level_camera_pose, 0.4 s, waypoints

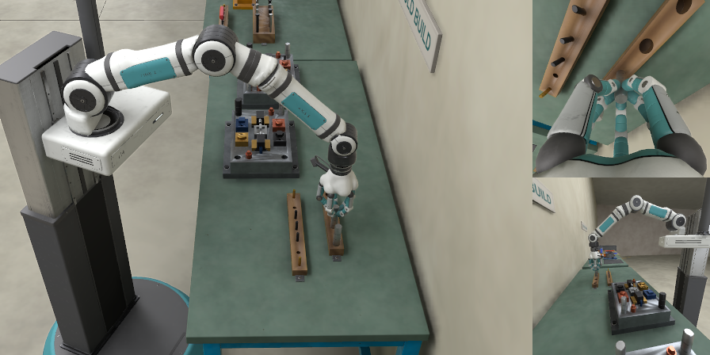R 215 1218 1317, 0 100 0, 97 0 -23, 13, tips 0 -16 146, 15 -5 146, 8 12 147, -8 11 147, -14 -5 146. Base. Camera 2164, 1 64 77, 100 -1 0
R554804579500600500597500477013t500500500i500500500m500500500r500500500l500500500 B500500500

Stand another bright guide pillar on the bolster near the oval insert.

R550788583500600500597500477000t500521487i471510479m483476478r518476478l527509480
